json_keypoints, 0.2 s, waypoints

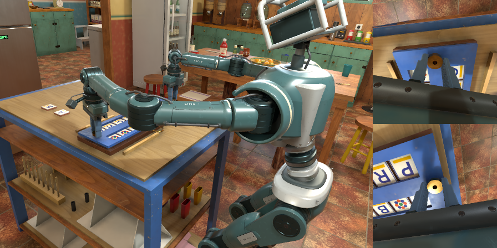R 602 -98 73, 1 0 -100, 1 -100 0, 27. L 575 381 73, 1 0 -100, 96 -28 0, 27. Base. Camera -190 925 557, 51 -74 -43, -81 -59 7
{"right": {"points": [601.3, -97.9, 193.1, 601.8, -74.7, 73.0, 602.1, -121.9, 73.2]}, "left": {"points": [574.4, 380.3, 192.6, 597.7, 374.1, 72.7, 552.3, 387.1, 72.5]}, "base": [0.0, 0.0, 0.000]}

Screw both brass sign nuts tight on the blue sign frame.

{"right": {"points": [601.2, -97.6, 193.2, 601.8, -79.3, 73.1, 602.0, -116.9, 73.2]}, "left": {"points": [574.7, 380.2, 193.7, 593.4, 375.8, 73.7, 556.9, 387.2, 73.7]}, "base": [-0.1, -0.2, 0.000]}
